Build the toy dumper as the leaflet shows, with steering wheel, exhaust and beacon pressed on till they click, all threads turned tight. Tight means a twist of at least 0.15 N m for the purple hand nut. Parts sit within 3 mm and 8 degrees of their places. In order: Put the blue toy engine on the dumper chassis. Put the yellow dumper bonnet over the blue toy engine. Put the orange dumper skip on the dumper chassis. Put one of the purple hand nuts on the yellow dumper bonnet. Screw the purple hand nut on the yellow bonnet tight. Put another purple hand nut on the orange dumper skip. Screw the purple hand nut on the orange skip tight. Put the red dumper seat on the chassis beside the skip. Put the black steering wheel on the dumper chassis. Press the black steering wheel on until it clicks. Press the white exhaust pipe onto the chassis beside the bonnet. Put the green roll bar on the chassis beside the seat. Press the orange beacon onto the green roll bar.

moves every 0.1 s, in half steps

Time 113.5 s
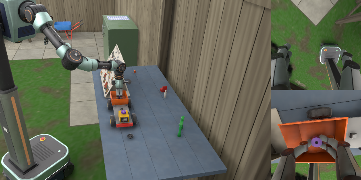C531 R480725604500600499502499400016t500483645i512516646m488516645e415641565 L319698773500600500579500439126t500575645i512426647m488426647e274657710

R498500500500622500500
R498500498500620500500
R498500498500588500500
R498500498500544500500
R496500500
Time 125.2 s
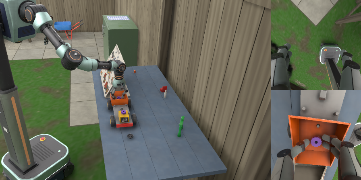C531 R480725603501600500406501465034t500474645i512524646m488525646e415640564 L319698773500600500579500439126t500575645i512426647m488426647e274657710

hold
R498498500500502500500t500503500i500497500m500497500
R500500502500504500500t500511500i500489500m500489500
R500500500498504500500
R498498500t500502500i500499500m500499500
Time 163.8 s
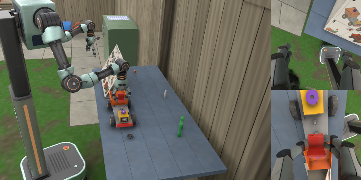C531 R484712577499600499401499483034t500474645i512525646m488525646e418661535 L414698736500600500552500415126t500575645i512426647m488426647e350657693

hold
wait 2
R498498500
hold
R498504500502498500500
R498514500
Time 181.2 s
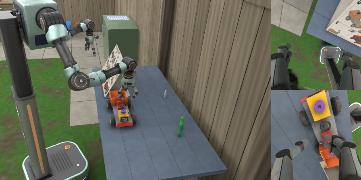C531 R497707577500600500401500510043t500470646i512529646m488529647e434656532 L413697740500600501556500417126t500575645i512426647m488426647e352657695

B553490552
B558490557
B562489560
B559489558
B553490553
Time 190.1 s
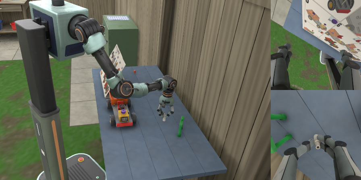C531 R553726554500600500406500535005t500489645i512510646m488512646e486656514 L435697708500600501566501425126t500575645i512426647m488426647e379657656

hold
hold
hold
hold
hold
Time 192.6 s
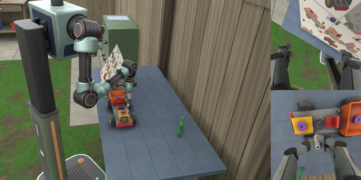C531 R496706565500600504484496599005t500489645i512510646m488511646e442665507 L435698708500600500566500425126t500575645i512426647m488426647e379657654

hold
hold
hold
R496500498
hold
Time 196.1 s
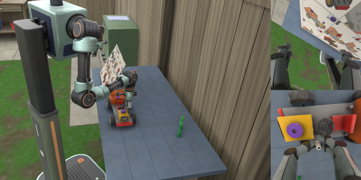C531 R497722565500600507483493598003t500491643i512510645m488511645e441665506 L435698708500600500566500425126t500575645i512426647m488426647e379657654

R501532492
hold
hold
R503520490t500527484i500477489m500477489
R501510490t500525486i500478490m500478490
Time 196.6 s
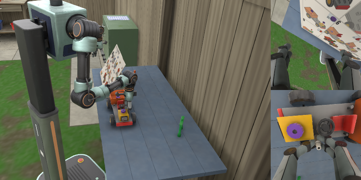C531 R497722565500600507483493598003t500491643i512510645m488511645e441665506 L435698708500600500566500425126t500575645i512426647m488426647e379657654

R501502494t500524486i500479490m500479490
R500498496t500524487i500480491
R500494496t500523487m500480491
R500492496
hold
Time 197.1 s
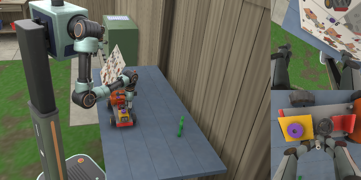C531 R497721564499600505483494598003t500490644i512510646m488511646e441665506 L436698708500600500566500425126t500575645i512426647m488426647e379657654

hold
Rt500523487i500481491m500481491
R498496500
Rt500518491i500486494m500485494
R498500500t500506497i500495498m500495498
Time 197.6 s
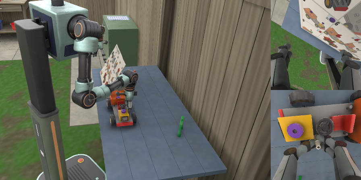C531 R497721564499600505483495598004t500490644i512510646m488511646e441665506 L436698708500600500566500425126t500575645i512426647m488426647e379657654

R498502498t500499500i500501500m500501500
R498500498t500498500i500502500m500502500
R498494498t500497500i500503500m500503500
R498480498498500500500i500503500m500503500
R498464500496500500500i500503500
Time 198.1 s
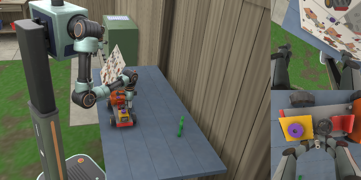C531 R497720564499600505483495598011t500486644i512513646m488515647e440665506 L436698708500600500566500425126t500575645i512426647m488426647e379657654

R498456500494500497500
R498460498492500499500t500499500i500502500m500502500
R498474498494500499500t500497501i500502500
hold
Rt500497501
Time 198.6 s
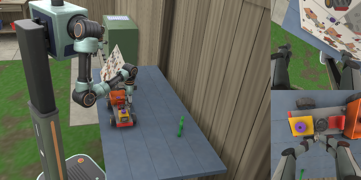C531 R497712564500600500483500599016t500484645i512516646m488517647e440666509 L435698708500600500566500425126t500575645i512426647m488426647e379657654

hold
hold
Ri500501500
R504488496500498500500t500491500i500509500m500508500
R515466493500494500500
R544460486500484500500
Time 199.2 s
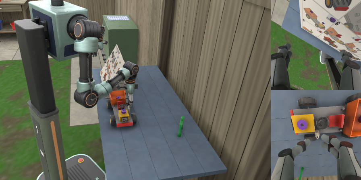C531 R499708564500600500480500598031t500475645i512524646m488523647e443666508 L435698708500600500566500425126t500575645i512426647m488426647e379657654

R579468473500470500500
R606486464500460500500
R618496461500454500500m500501500
R614502463500454500500
R616500461500454500500
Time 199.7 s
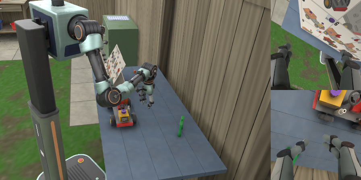C531 R526706555500600500447500585035t500473645i512526646m488525647e472658496 L436698707500600500566500425126t500575645i512426647m488426647e379657654

R614500463500454500500
R616502461500454498500
R616504463500454498500
R616502463500454498500
R614500463500454498500
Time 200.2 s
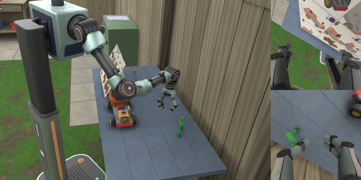C531 R557707546499600500418499557035t500473645i512526646m488525647e490649499 L436698707500600500566500425126t500575645i512426647m488426647e379657654

R610502462500456498500
R600502465500460498500
R577500475500468498500
R548500485498478498500
R519498492
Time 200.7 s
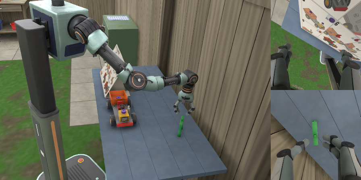C531 R577708539499600500405499532035t500473645i512526646m488525647e503642510 L436698707500600500566500425126t500575645i512426647m488426647e379657654

hold
R496498500
hold
hold
R498518502
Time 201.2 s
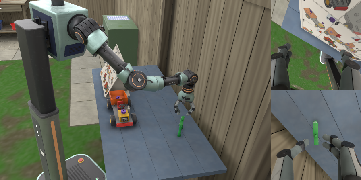C531 R577708539500600500405500532035t500473645i512526646m488525647e503642511 L436698707500600500566500425126t500575645i512426647m488426647e379657654

R498538502
R496552502
R498550500500500498500
R498544500
R498532500
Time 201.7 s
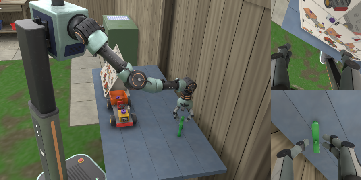C531 R577720539500600500405500532035t500473645i512526646m488525647e503644516 L436698707500600500566500425126t500575645i512426647m488426647e379657654

R496516500
R496504500
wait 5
R496496500
hold
hold
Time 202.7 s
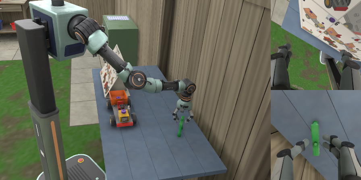C531 R577722539500600500405500532035t500473645i512526646m488525647e503644516 L436698707500600500566500425126t500575645i512426647m488426647e379657654

hold
Rt500508500i500492500m500491500
Rt500512500i500489500m500488500
Rt500512500i500489500m500488500
Rt500505500i500495500m500499500
Rt500506498i500496499m500495498
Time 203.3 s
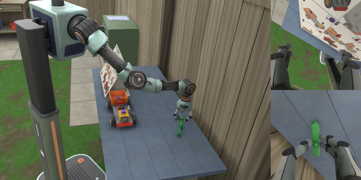C531 R577722539500600500405500532016t500483646i512516647m488517647e503644516 L436698707500600500566500425126t500575645i512426647m488426647e379657654

Rt500513494i500491496m500489495
Rt500520490i500485494m500482493
hold
R494486503t500519491i500485494
R489466507
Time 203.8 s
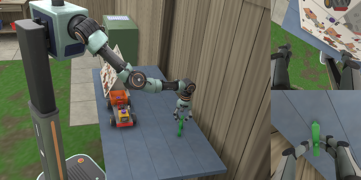C531 R576721540500600500405500532012t500485644i512515646m488515646e502644516 L436698707500600500566500425126t500575645i512426647m488426647e379657654

R481440512
R472418517
R468404523
R467400525
R472410521
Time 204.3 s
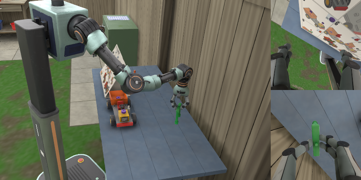C531 R571702544501600500405501532012t500485644i512515646m488515646e500644507 L436698707500600500566500425126t500575645i512426647m488426647e379657654

R476428516
R485456509
R492480503
hold
hold
hold
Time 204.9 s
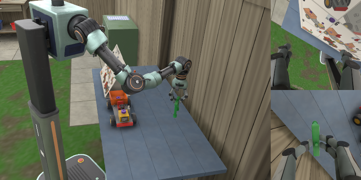C531 R568692547500600500405500532012t500485644i512515646m488515646e500643505 L436698707500600500566500425126t500575645i512426647m488426647e379657654

R498498500 B499502500
B497510500
B494522500
R492494503500500500500 B490534501
B486544501
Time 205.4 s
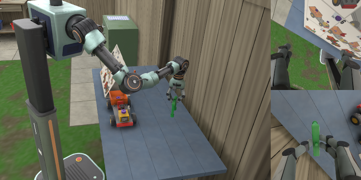C531 R562693550500600500405499532012t500485644i512515646m488515646e494643509 L430698711499600500566501425126t500575645i512426647m488426647e372657659

B484553501
B482560501
B481565501
B480567501
B480566501
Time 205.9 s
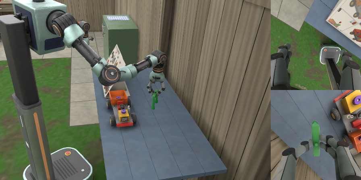C531 R534692569500600500405500532012t500485644i512515646m488515646e467643526 L402698729500600500566500425126t500575645i512426647m488426647e345657675

B480565502
B482560502
B484554501
B486547501
B489536501
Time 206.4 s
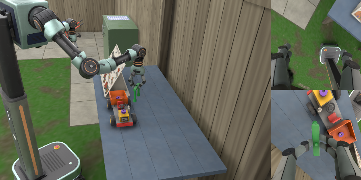C531 R507691586500600500405500531012t500485644i512515646m488515646e441643543 L374698746500600500567500425126t500575645i512426647m488426647e318657691

B492526501
B496514500
hold
hold
hold
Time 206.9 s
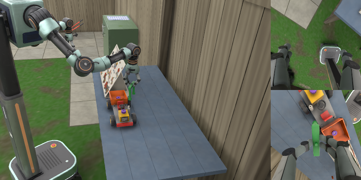C531 R501692590500600500405500531012t500485644i512515646m488515646e435643547 L368698749500600500567500425126t500575645i512426647m488426647e312657695

hold
hold
hold
hold
hold
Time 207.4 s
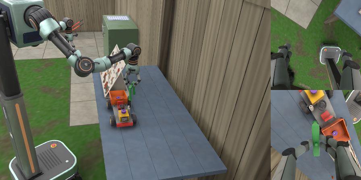C531 R501692590500600500405500531012t500485644i512515646m488515646e435643547 L368698749500600500567500425126t500575645i512426647m488426647e312657695

hold
R482492494500524500500
R465482493502552500500
R447474489502576500500
R441472488502586502500
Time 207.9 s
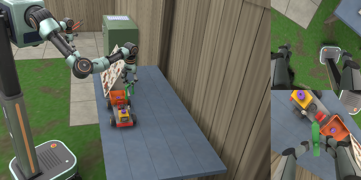C531 R496689589500600501419500559012t500485644i512515646m488515646e433642540 L368698749500600500567500425126t500575645i512426647m488426647e312657695

R439480488502592502500
R439494488502596502500
R447514491502582502500
R465540493502554502500
R482546496502528502500
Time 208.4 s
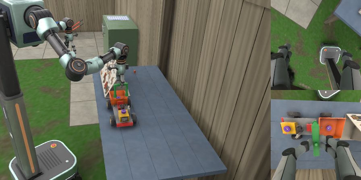C531 R483691586500600502475498597012t500485644i512515646m488515646e428638528 L368698749500600500567500425126t500575645i512426647m488426647e312657695

R492530499
hold
hold
hold
R498510498502498500500
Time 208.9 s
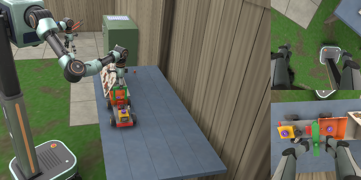C531 R482695586500600502480498598012t500485644i512515646m488515646e426640528 L368698749500600500567500425126t500575645i512426647m488426647e312657695

R498524498
R498538498502498502500
R498542500
R498536500
R498526500500500498500
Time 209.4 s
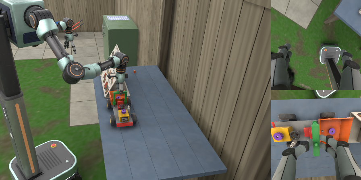C531 R482704586498600504478496598012t500485644i512515646m488515646e424644531 L368698749500600500567500425126t500575645i512426647m488426647e312657695

R496524498
R496522498
R498514500t500518492i500484494
hold
hold
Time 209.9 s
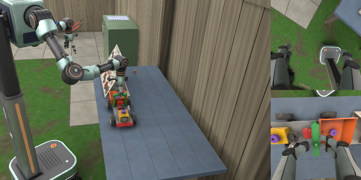C531 R482708586499600504478496598012t500485645i512515646m488514646e422647533 L368698749500600500567500425126t500575645i512426647m488426647e312657695

hold
R498498498t500509496i500492497m500492497
R498496498t500501500i500499500m500499500
Rt500499500i500502500m500501500
R500490498t500498500i500503500m500503500
R504468500t500497500i500504500m500504500
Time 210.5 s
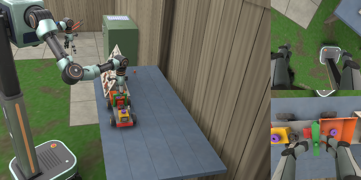C531 R483707586499600503478496598017t500483645i512517646m488517646e422646533 L368698749500600500567500425126t500575645i512426647m488426647e312657695

R518446504t500495500i500505500m500505500
R557446514498500500500i500504500
R597466519496500500500m500503500
R610496527496500500500t500498500
R606516526496500498500
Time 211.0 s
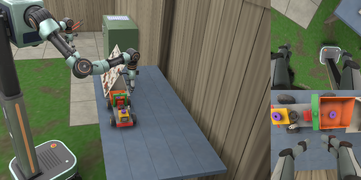C531 R502700590498600502478498598027t500478645i512522646m488522647e432645547 L368698749500600500567500425126t500575645i512426647m488426647e312657695

R578534520
R549546511
R520540502498500498500
hold
hold
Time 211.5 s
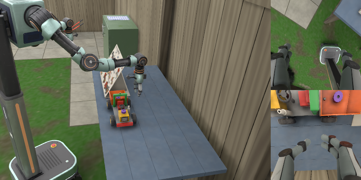C531 R512708592499600500478499598027t500477645i512522646m488522647e438643562 L368698749500600500567500425126t500575645i512426647m488426647e312657695

R498498500
hold
hold
B502499504
B507498514
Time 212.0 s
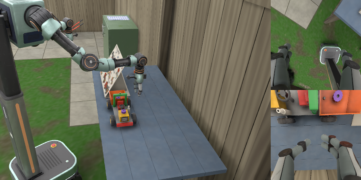C531 R512708594500600500478500598027t500477645i512522646m488522647e439643562 L367698749500600500567500426126t500575645i512426647m488426647e312657695

B515496528
B522494540
B528493552
B534492563
B538491572
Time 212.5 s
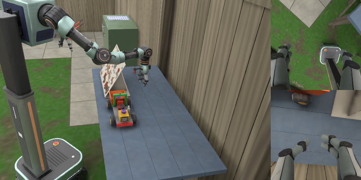C531 R523708633499600500461499592027t500477645i512522646m488522647e454643586 L353698761500600500579500439126t500575645i512426647m488426647e308657698

B541490576
B542491579
B543491581
B543491581
B541490578
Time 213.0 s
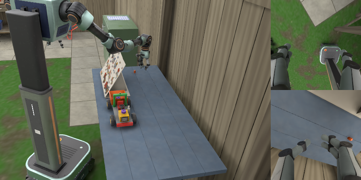C531 R525708698499600500437500578027t500477645i512522646m488522647e471643632 L326698774500600500593500463126t500575645i512426647m488426647e300657700

B539491573
B534492565
B529493555
B522494541
B516496530
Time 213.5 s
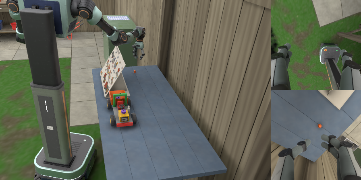C531 R515708743500600500423500564027t500477645i512522646m488522647e476643671 L305698778500600500598500482126t500575645i512426647m488426647e294657700

B509498517
hold
hold
hold
hold
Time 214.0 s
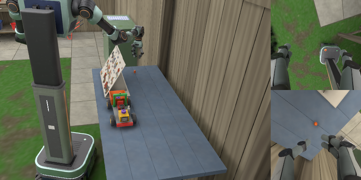C531 R513708746500600500422500562027t500477645i512522646m488522647e476643676 L303698777500600500599500484126t500575645i512426647m488426647e293657700

hold
hold
hold
hold
hold
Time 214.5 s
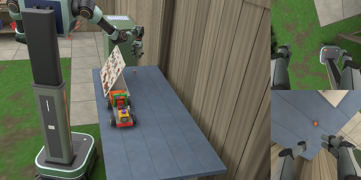C531 R513708747499600500422500562027t500477645i512522646m488522647e476643677 L303698778500600500599500484126t500575645i512426647m488426647e293657701

hold
R495516491t500499500i500501500m500501500
R490540483500498500500
R482566474
R479574470500498498500
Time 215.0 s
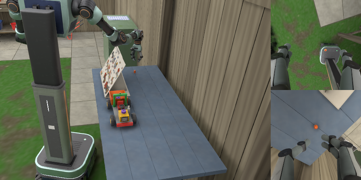C531 R511717743499600500421500562029t500476645i512522646m488523647e474645675 L303698778500600500599500484126t500575645i512426647m488426647e293657701

R481568472500498498500
R486552477
R493526487
R497510494
hold
hold
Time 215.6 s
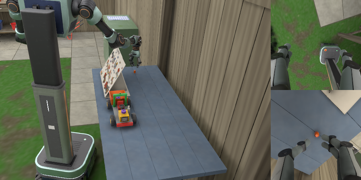C531 R509727740500600500421500561029t500476645i512523646m488523647e471649672 L303698778500600500599500484126t500575645i512426647m488426647e293657701

R498514498
R498534500
R498550500
R498550500
R498542498
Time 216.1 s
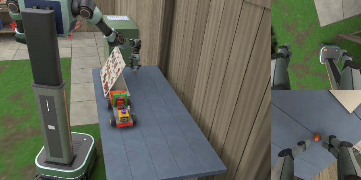C531 R509736740500600500421500561029t500476645i512523646m488523647e469648678 L303698778500600500599500484126t500575645i512426647m488426647e293657701

R498530498
R498514498
hold
hold
hold
Rt500504500i500496500m500496500
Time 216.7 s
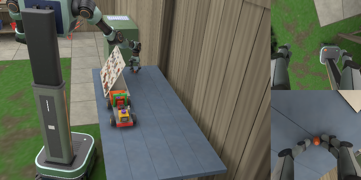C531 R509740740500600500421500561029t500476645i512523646m488523647e468646681 L303698778500600500599500484126t500575645i512426647m488426647e293657701

Rm500495500
Rt500504500i500496500m500495500
Rt500504500i500496500m500495500
Rt500504500i500496500m500495500
Rt500504500i500496500m500495500
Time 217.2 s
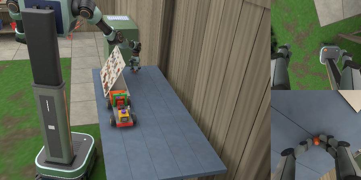C531 R509740740500600500421500561016t500483645i512517646m488515647e468646681 L303698778500600500599500484126t500575645i512426647m488426647e293657701

R498498498t500504500i500496500m500495500
Rt500504500i500496500m500495500
R498498498t500504500i500496500m500495500
Rt500499500i500498500m500499500
Rt500506498i500496499m500495498
Rt500512494i500492496m500490495
